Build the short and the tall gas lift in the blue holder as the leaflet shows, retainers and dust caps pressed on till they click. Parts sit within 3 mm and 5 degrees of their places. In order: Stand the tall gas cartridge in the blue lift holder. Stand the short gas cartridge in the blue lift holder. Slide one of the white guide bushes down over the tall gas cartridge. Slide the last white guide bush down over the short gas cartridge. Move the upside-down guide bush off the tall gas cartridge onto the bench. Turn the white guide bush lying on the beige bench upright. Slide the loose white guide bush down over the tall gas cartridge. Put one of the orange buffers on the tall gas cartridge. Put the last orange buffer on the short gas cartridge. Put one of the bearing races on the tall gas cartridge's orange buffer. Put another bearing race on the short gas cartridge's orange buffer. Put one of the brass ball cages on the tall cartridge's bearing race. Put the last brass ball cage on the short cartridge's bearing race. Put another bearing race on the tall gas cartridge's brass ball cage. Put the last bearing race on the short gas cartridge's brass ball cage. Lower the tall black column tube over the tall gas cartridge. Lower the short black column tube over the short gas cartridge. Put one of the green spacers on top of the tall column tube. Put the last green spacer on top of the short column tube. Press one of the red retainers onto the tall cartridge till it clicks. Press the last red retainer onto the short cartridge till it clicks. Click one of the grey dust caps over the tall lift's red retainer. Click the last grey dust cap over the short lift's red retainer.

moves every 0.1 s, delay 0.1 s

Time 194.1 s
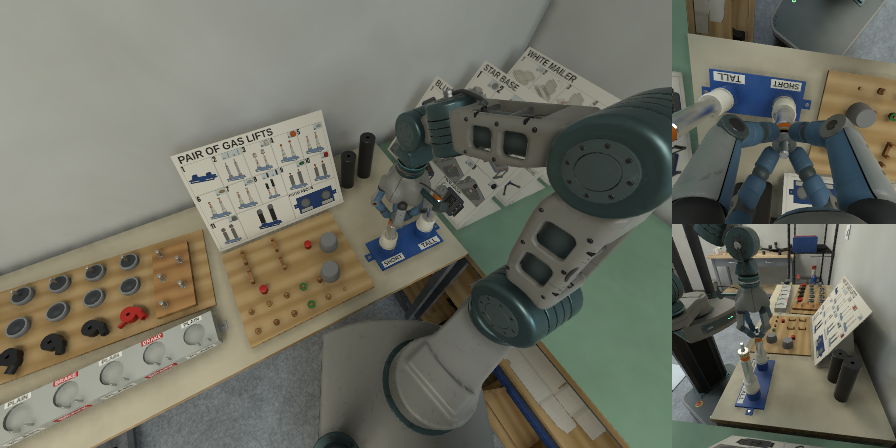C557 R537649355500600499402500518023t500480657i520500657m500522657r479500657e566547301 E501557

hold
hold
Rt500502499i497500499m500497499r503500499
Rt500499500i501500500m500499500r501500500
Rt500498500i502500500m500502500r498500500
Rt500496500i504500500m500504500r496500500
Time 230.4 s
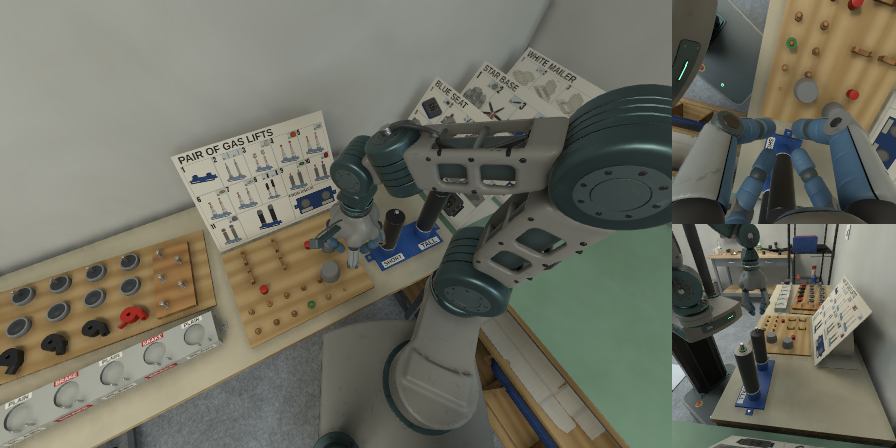C557 R504649327501600500502500600032t500474658i525500658m500525657r474500658e557545301 E501557

R460530472500495500500e454503514
R462535474499495501500
R468538477499495501500
R478534484500496501500
R488528492
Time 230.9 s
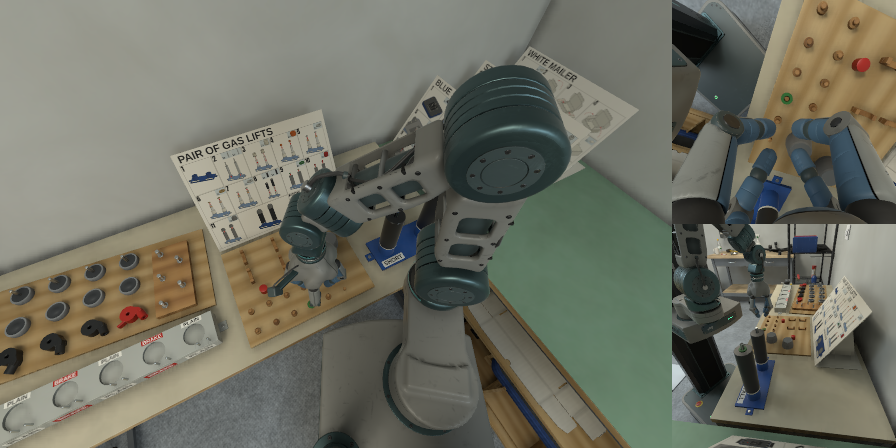C557 R485666313501600500493500600032t500474658i525500658m500525657r474500658e530547306 E501557

R495516497
R499506500
hold
hold
hold
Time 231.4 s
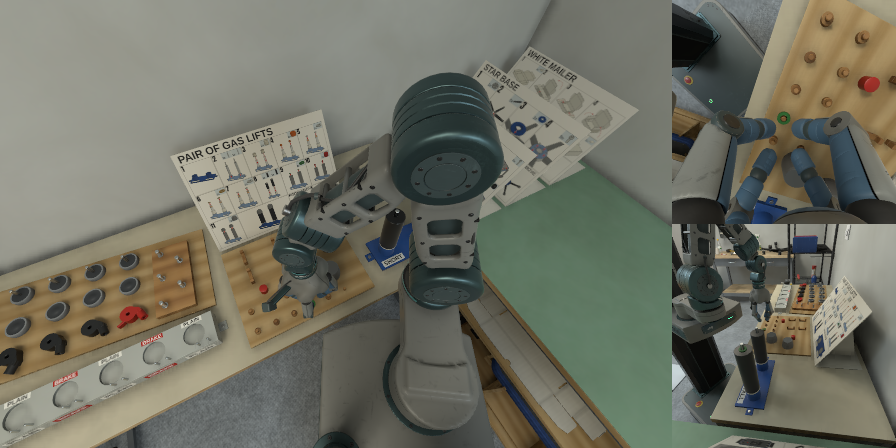C557 R483671312501600501492500600032t500474658i525500658m500525657r474500658e525548306 E501557

R499513500499499501500
R499527499
R500533500
R500530500
R501525500
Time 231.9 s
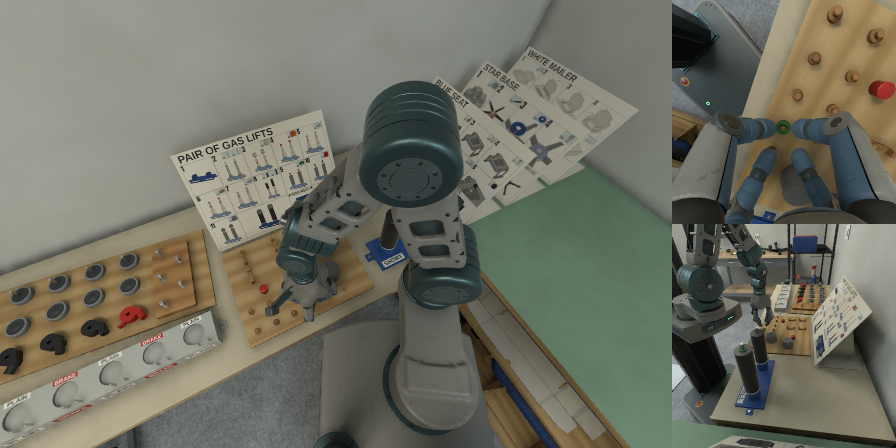C557 R483682312500600500491500600032t500474658i525500658m500525657r474500658e513553308 E501557

R500520500
R500511500
Re516511496
hold
hold
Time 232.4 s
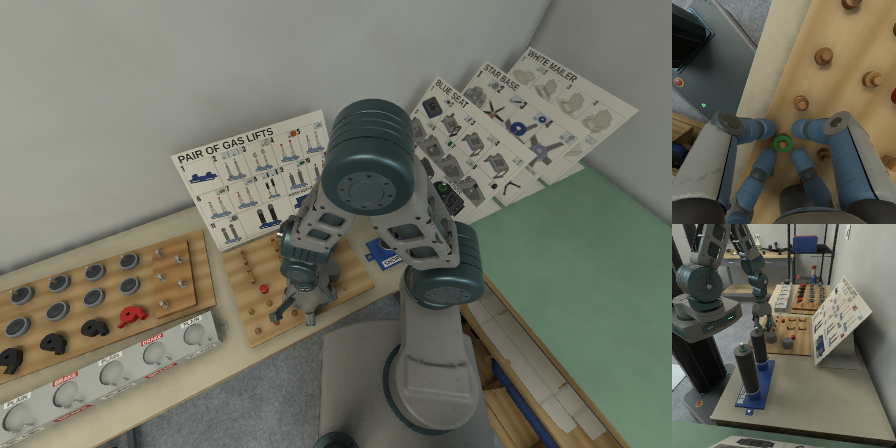C557 R483689312500600500491500600032t500474657i525500657m500525657r474500658e513558308 E501557

hold
Rt500505500i495500500m500495500r505500500
hold
Rt500505500i495500500r506500500
Rt500505500i495500500m500495500r507500499
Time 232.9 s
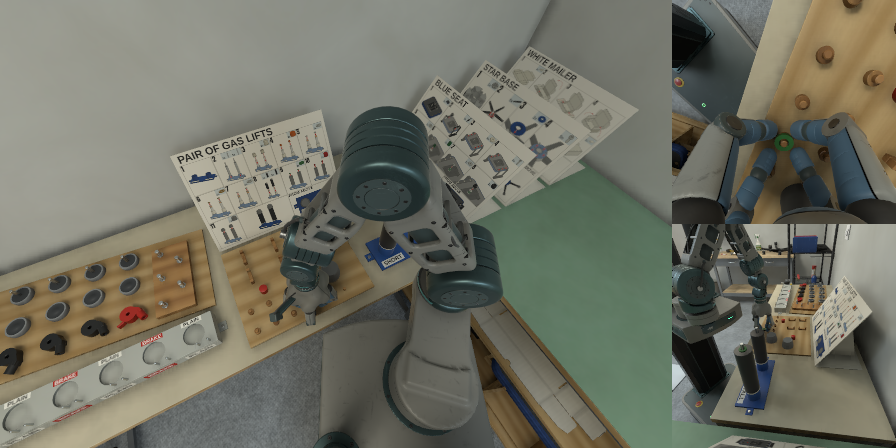C557 R483689312500600500491500600025t500478658i522500658m500522657r475500658e512558308 E501557

Rt500505500i495500500m500495500
Rt500505500i495500500m500495500r508500499
Rt500500499i499500500m500501500r506500500
R500501500t500502499i498500499m500498499r501500499
Rt500505498i494500497m500493497r505500497
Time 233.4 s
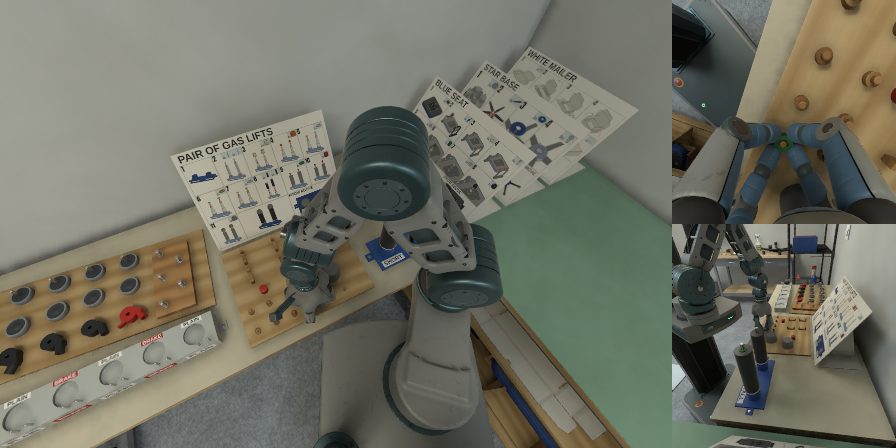C557 R483689312500600500491500600018t500482658i518500658m500519658r481500658e513558308 E501557

Rt500507498i491500496m500491496r506500496
hold
hold
R502488501
R506474504
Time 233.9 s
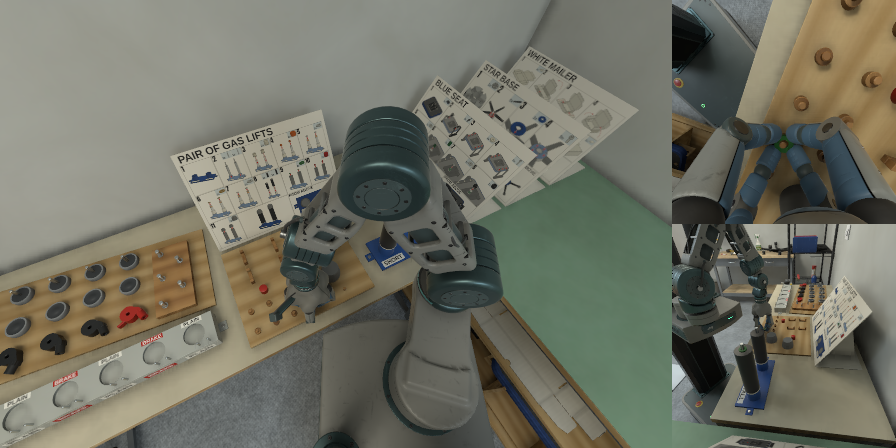C557 R483689312500600500491500600016t500483658i517500658m500518658r482500657e513558308 E501557

R515465512
R524464519e550484499
R530464524e555486497
R532465525
R532466526
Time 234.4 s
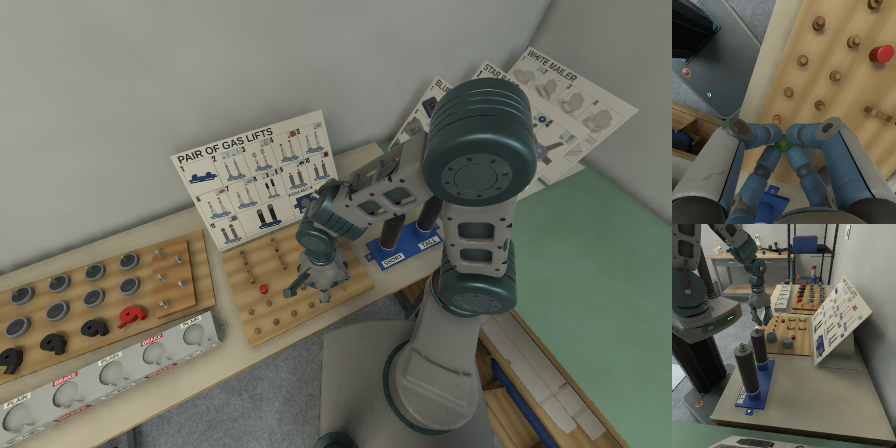C557 R493670320499600500491500600016t500483658i517500658m500518658r482500657e534550307 E501557

R533467526
R534468526
R534468527
R534468528
R534469528
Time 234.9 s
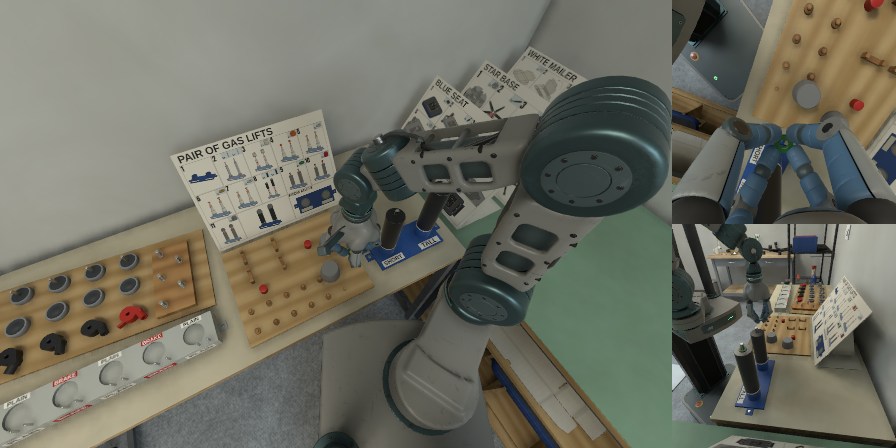C557 R512651336499600500491500600016t500483658i517500658m500518658r482500657e561545300 E501557

R534470527
R534470528
R536471528
R535474528
R530484524
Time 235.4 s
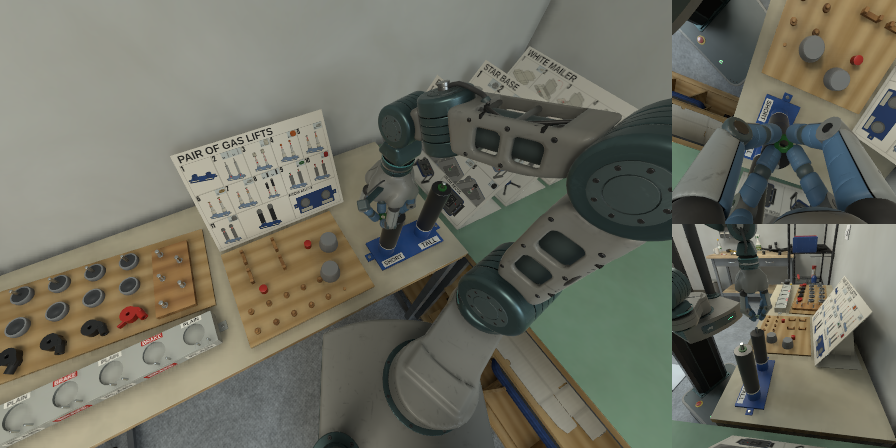C557 R528637349499600500491500600016t500483658i517500658m500518658r482500657e568545295 E501557

R523494519500501500500
R513500510
R505500504
hold
hold
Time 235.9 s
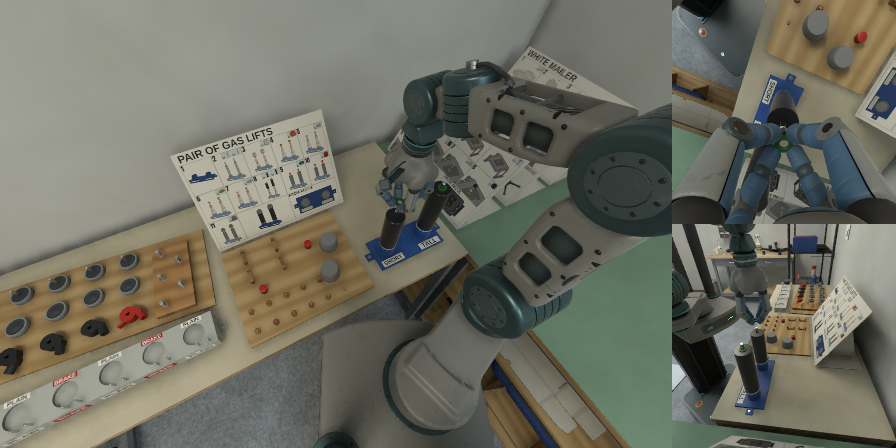C557 R536634355499600499492500600016t500483658i517500658m500518658r482500657e569545295 E501557

hold
R499510499500500499500
R499520498
R499520498500500499500
R500514499
R500512499
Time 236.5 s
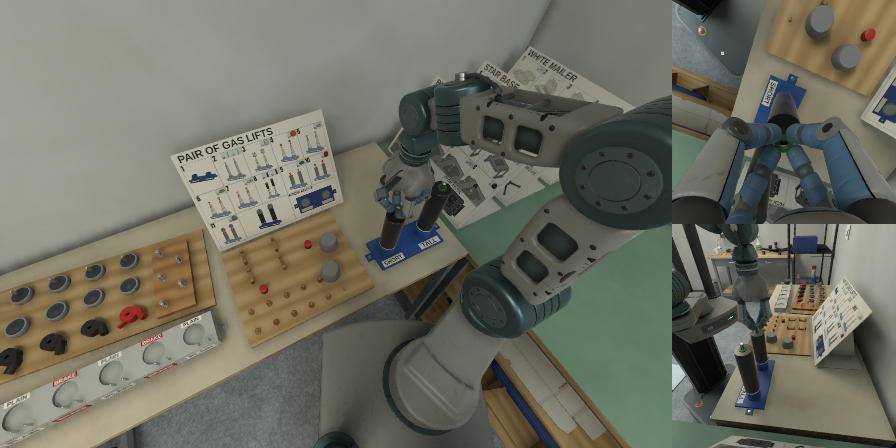C557 R536640355500600499492501600016t500483658i517500658m500518658r482500657e567545297 E501557

R501512500
R501508500
Ri492501496m501492496r505501498
hold
hold
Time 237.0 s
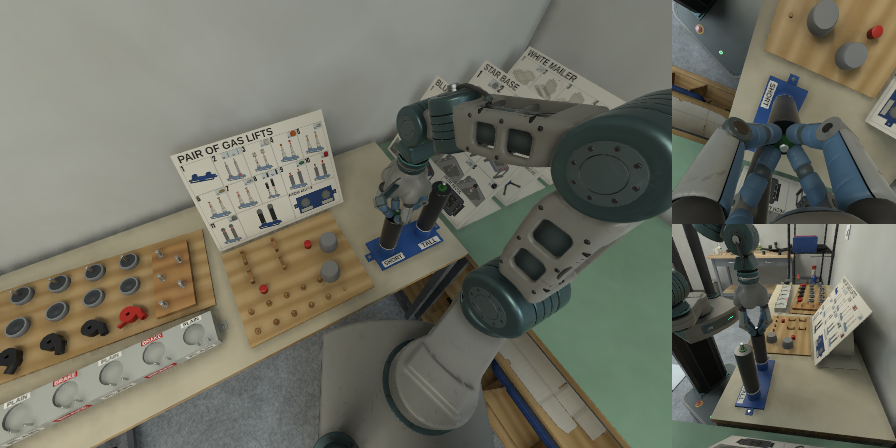C557 R536645355500600500492501600016t500483658i517500658m500518657r481500657e566546299 E501557

Rt500504498i494501498m501494498r504501499
Rt500501499i498500499m500498499r501500499
Rt500499500i501500500m500501500r499500500
Rt500497500i503500500m500503500r497500500
Rt500495500i505500500m500505500r495500500
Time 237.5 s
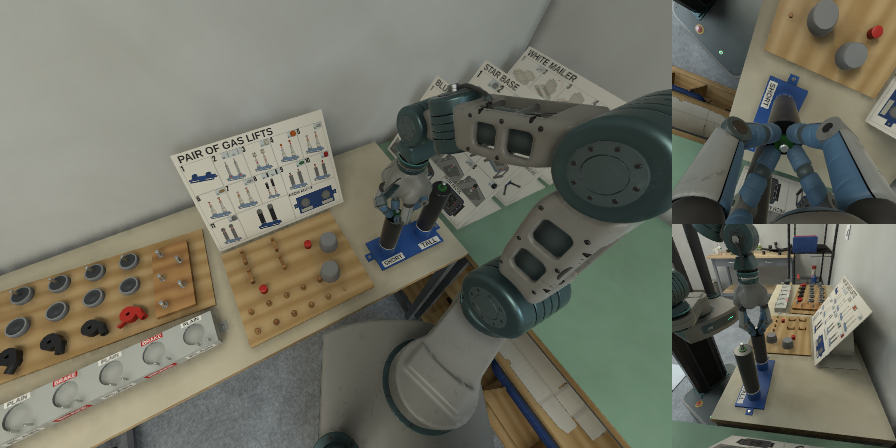C557 R536645355500600500492500600018t500482658i518500658m500519658r480500657e566546299 E501557

Rt500491500i509500500m500508500r493500500
Rt500494500i507500500r496500500
Ri504500500m500504500
Rm500500499
Rm500499500
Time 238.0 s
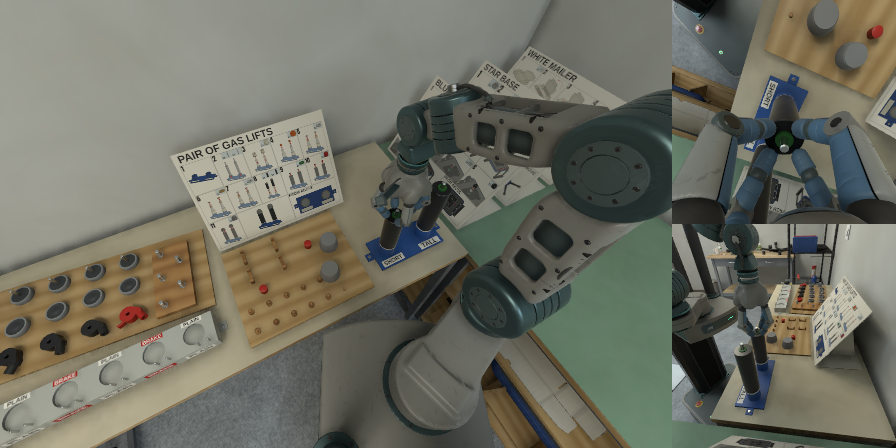C557 R536645355500600500492500600033t500474658i526500658m500526657r474500657e566546299 E501557

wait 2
R499485500
R498469500500498500500
R490460500500494500500
R479463501500490500500
R466483502500488500500
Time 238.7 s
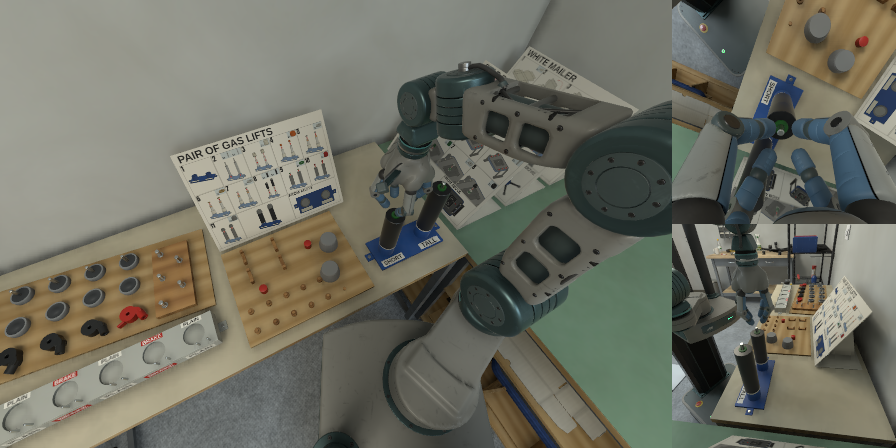C557 R533632355500600500486500599033t500474658i526500658m500526658r474500657e568545295 E501557

R456505502500486499500
R453521502500485499500
R455529502500485500500
R459533501500485501500
R461535501500485501500
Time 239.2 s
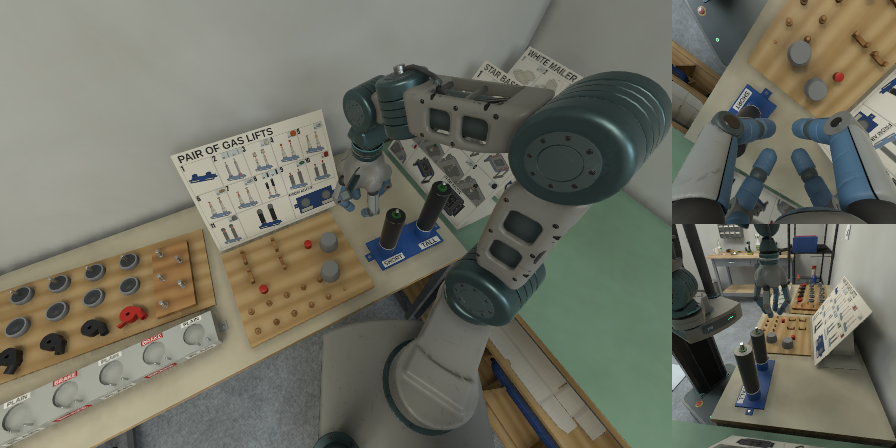C557 R512639356501600500462500592033t500474658i526500658m500526658r474500657e557546305 E501557

R461536501500484501500
R462537501500484500500e467513523
R463537501500485500500
R464538501501486501500
R463539502501486501500
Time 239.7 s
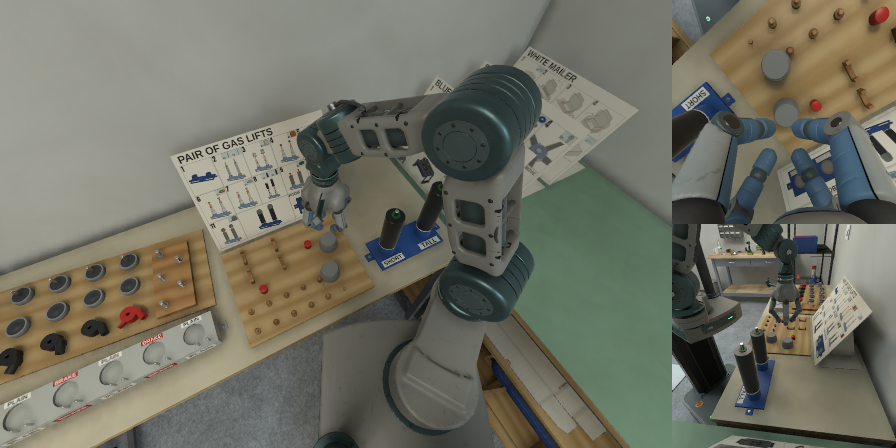C557 R489660356501600500436501576033t500474658i526500658m500526658r474500657e534553320 E501557

R467539502500487501500
R476535501500490501500
R484528500501493501500
R492515500501496501500
hold
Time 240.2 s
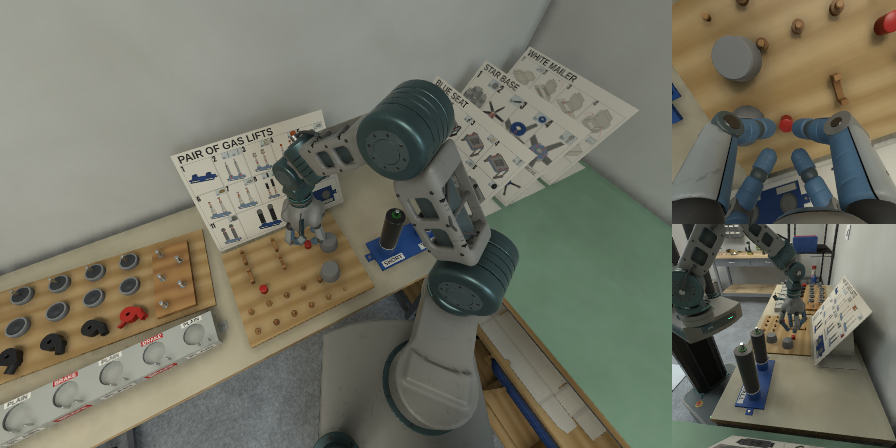C557 R478676356501600500424501565033t500474658i526500658m500526658r474500657e520561326 E501557

hold
R501500500
hold
R500506500
R500515501
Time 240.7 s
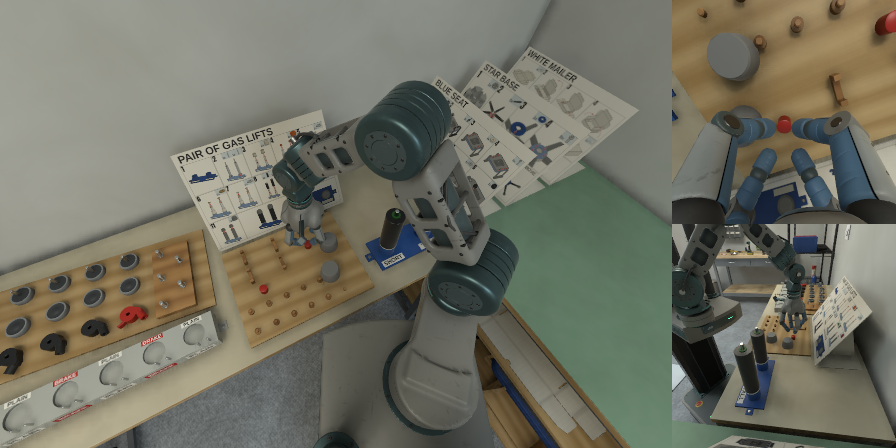C557 R478677357501600500424500565033t500474658i526500658m500526658r474500657e520562327 E501557

R500522501500500501500
R500523501
R501520500
R500515500
R500510500
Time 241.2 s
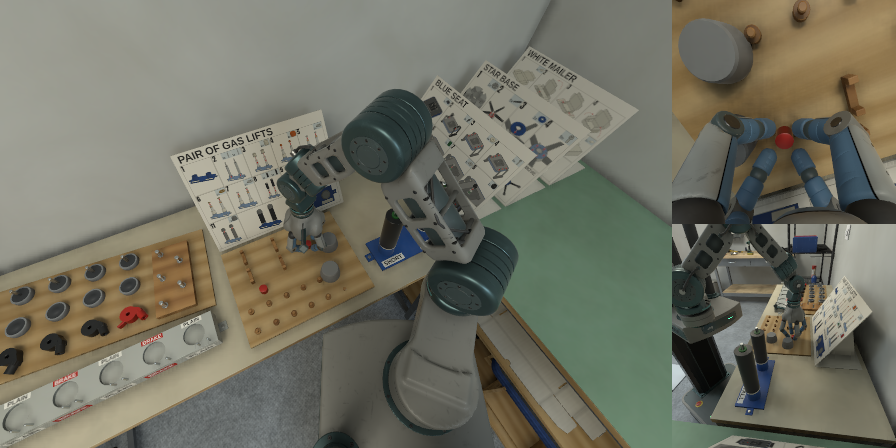C557 R478687357500600500424500565033t500474658i526500658m500526658r474500657e516566329 E501557

hold
hold
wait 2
Rt500506500i494500500m500495500r505500500
hold
Rt500506500m500494500r505500500
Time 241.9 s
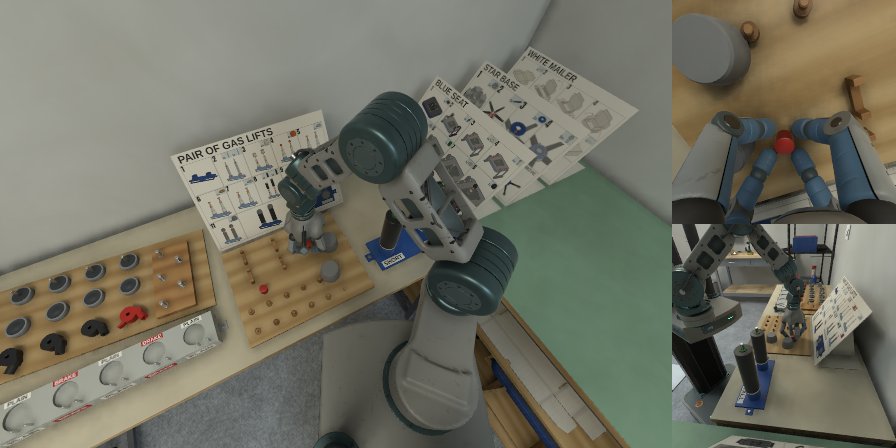C557 R478689357500600500424500565031t500475658i525500658m500525658r475500658e515568330 E501557

Rt500506500i494500500m500494500r505500500
Rt500506500i494500500m500494500r505500500
Rt500506500i494500500m500494500r505500500
Rt500503499i497500499m500497499r502500499
Rt500508495i489500494m500489494r510500495
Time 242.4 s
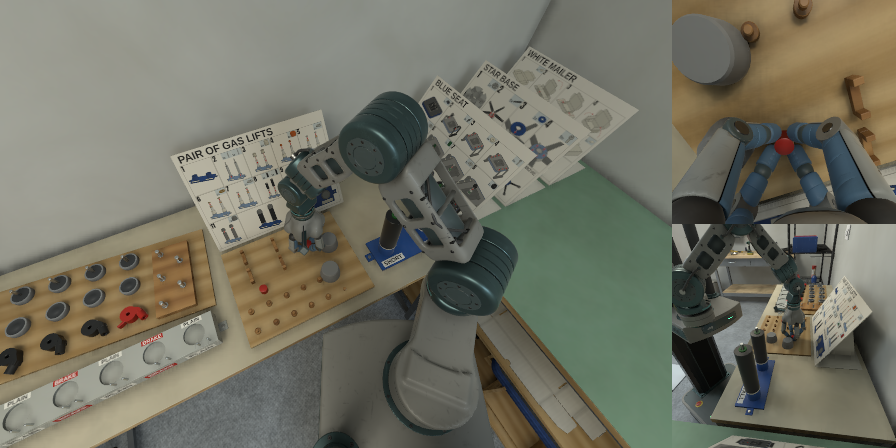C557 R478689357500600500424500565017t500483659i518500659m500519659r481500658e515568330 E501557

R500501500t500513492i481500489m500480489r518500490
Rt500516490i476500485m500475485r523500486
Ri477500486m500476486r522500487
Rt500515492
Ri478500487r521500488
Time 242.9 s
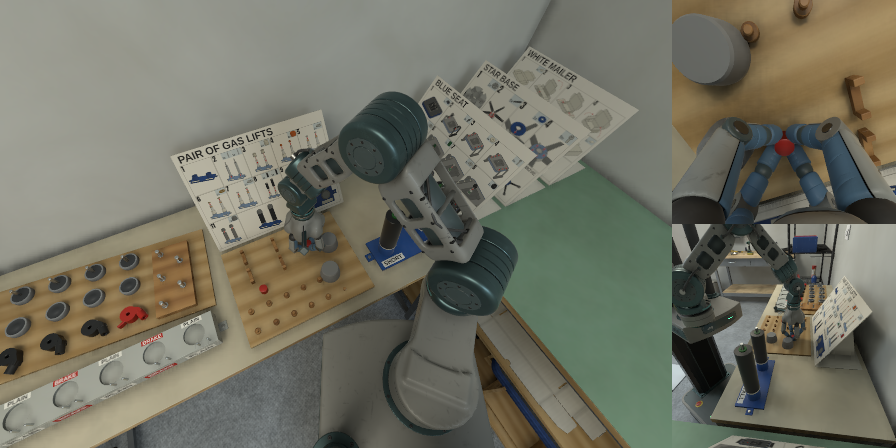C557 R478689357500600500424500565014t500484657i516500657m500517658r483500657e515568330 E501557

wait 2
R500485500
R501469500
R505455500
R510449501
R517448503
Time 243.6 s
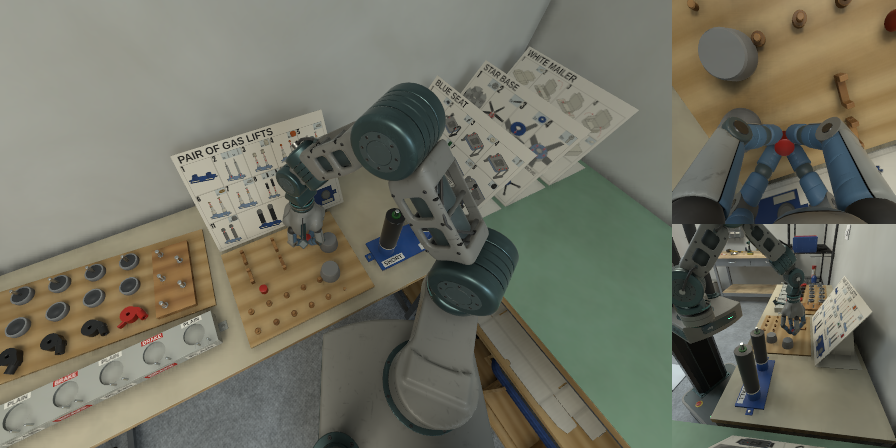C557 R479677357499600500424499565014t500484657i516500657m500517658r483500657e521561327 E501557

R524450504
R531453504
R536457505
R541462506
R545466507
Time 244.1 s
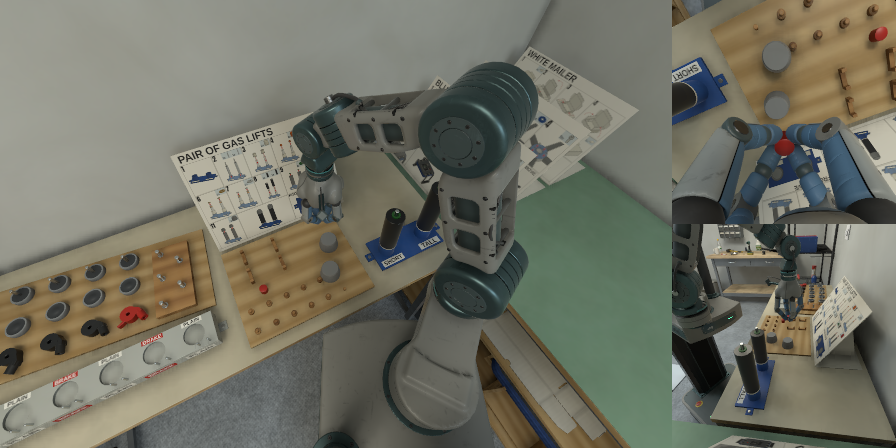C557 R492652359499600501424499565014t500484657i516500657m500517658r483500657e540550317 E501557

R548470507
R550473507
R551476507
R552479508
R553481508
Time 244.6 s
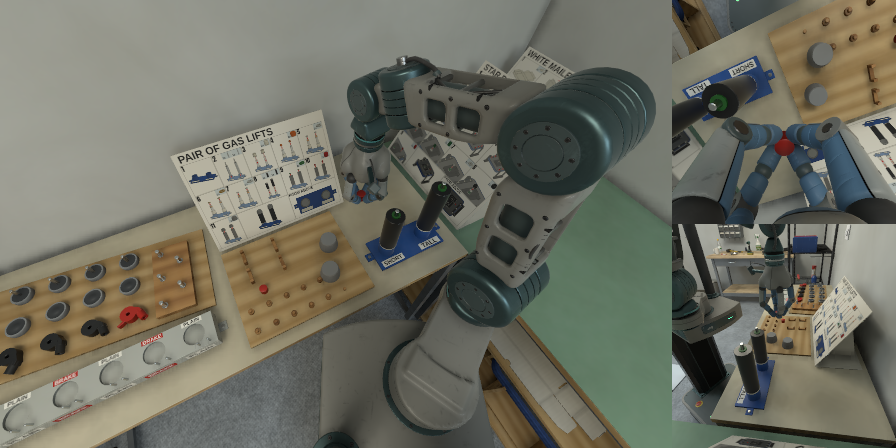C557 R520635363499600500424499565014t500484657i516500657m500517658r483500657e560546305 E501557

R553482508
R553482508t500514493m500476485
R553484507
R554486508e517501493
R553488508
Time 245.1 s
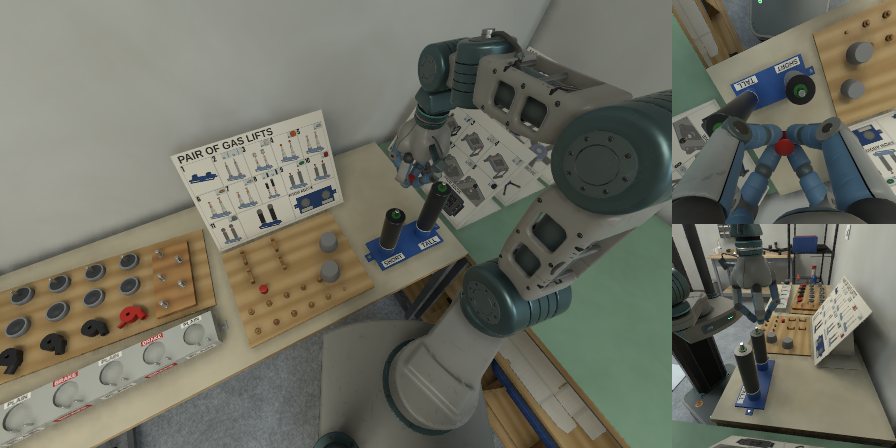C557 R548625367499600500424499565014t500484657i516500657m500517657r483500657e570546299 E501557

R544496506
R532503505
R517504503
R506502501
hold
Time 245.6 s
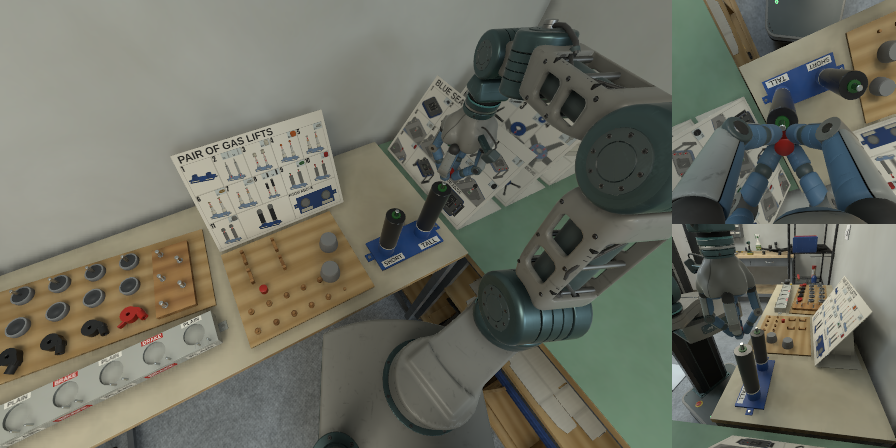C557 R565624370499600500424499565014t500484657i516500657m500517657r483500657e573546299 E501557

hold
hold
R500510500
R499518500
R499518500
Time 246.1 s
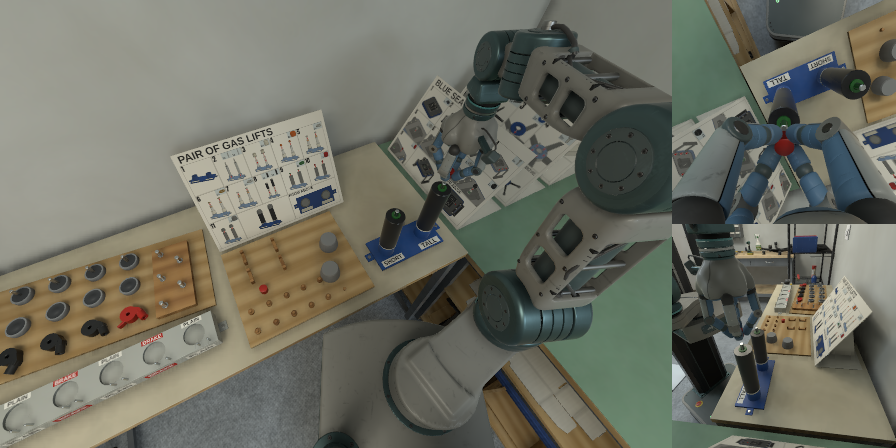C557 R565627370500600500424500565014t500484657i516500657m500517657r483500657e573546300 E501557

R500513500
R501512500
R501512500
R500511499
R500508500501500500500
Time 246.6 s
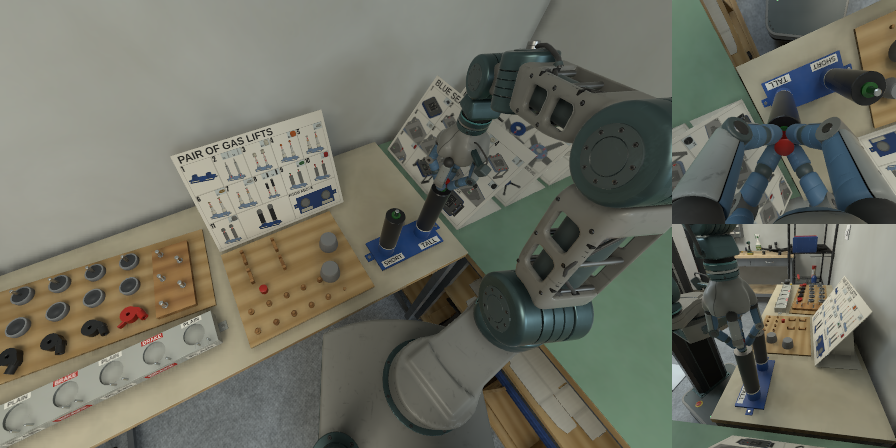C557 R566634370500600500424500565014t500484657i516500657m500517657r483500657e573547302 E501557

R500505500
R500504500
hold
hold
R500500500
R500497500
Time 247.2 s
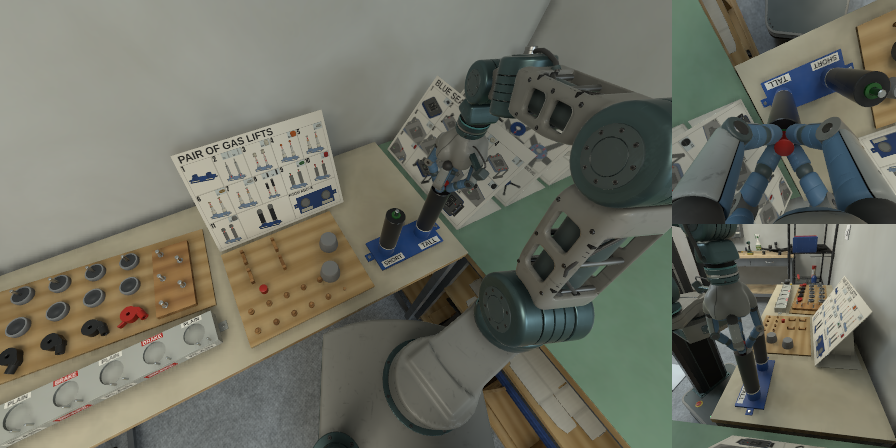C557 R565635370500600501424499565014t500484657i516500657m500517657r483500657e573547302 E501557

hold
hold
R500500500
R500500500
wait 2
Rt500512495i480500489m500480489r518500490
Rt500505498i492500496m500491496r508500496
Rt500499500i501500500m500501500r499500500
Rt500497500i503500500m500503500r497500500
Rt500495500i504500500m500504500r496500500
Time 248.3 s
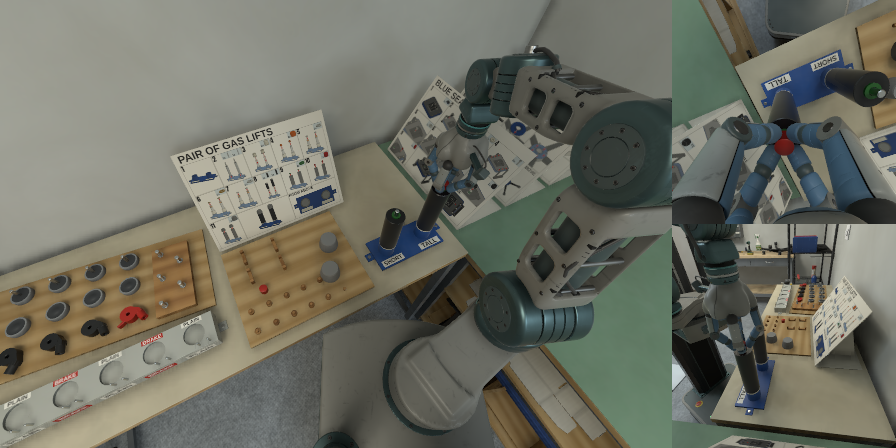C557 R565635370500600501424499565019t500482658i519500658m500519658r481500657e573547301 E501557

Rt500493499i507500499m500506499r493500499
Rt500494500i506500500r495500500
Rt500497500i504500500m500503500
Ri501500500
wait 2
R498483499500499500500t500499500i501500500m500501500r499500500
